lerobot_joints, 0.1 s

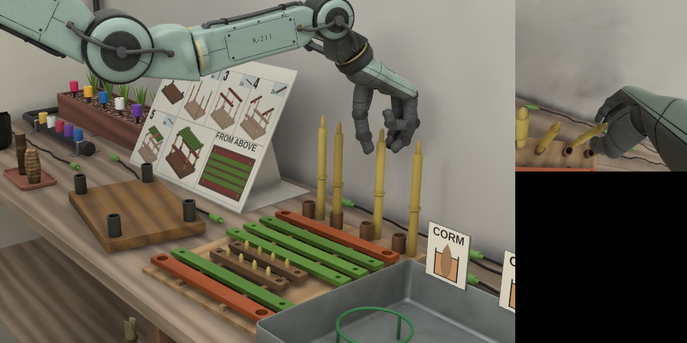R joints 17 52 48 1 -64 -2, 860 -215 198, -1 0 -100, 96 -26 -1, 29, tips 20 32 149, 31 80 150, 8 80 150, -13 48 80. Torso joints 756. Base. Camera -71 -1101 585, 56 76 -33, 80 -60 -1
{"j1.pos": 17.0, "j2.pos": 52.4, "j3.pos": 48.2, "j4.pos": 0.9, "j5.pos": -63.9, "j6.pos": -1.8, "grip.pos": 25, "thumb_x.pos": 19.7, "thumb_y.pos": 32.3, "thumb_z.pos": 148.8, "index_x.pos": 30.5, "index_y.pos": 80.5, "index_z.pos": 149.8, "middle_x.pos": 7.9, "middle_y.pos": 80.1, "middle_z.pos": 150.0, "ring_x.pos": -13.5, "ring_y.pos": 48.4, "ring_z.pos": 80.0, "t1.pos": 756.0, "forward.pos": 0.0, "left.pos": 0.0, "turn_left.pos": 0.0}

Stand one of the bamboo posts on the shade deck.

{"j1.pos": 17.0, "j2.pos": 52.1, "j3.pos": 41.9, "j4.pos": 0.9, "j5.pos": -57.0, "j6.pos": -2.0, "grip.pos": 9, "thumb_x.pos": 19.7, "thumb_y.pos": 42.3, "thumb_z.pos": 148.8, "index_x.pos": 30.5, "index_y.pos": 69.4, "index_z.pos": 149.8, "middle_x.pos": 7.9, "middle_y.pos": 69.1, "middle_z.pos": 150.0, "ring_x.pos": -13.5, "ring_y.pos": 48.4, "ring_z.pos": 80.1, "t1.pos": 756.0, "forward.pos": 0.0, "left.pos": 0.0, "turn_left.pos": 0.0}
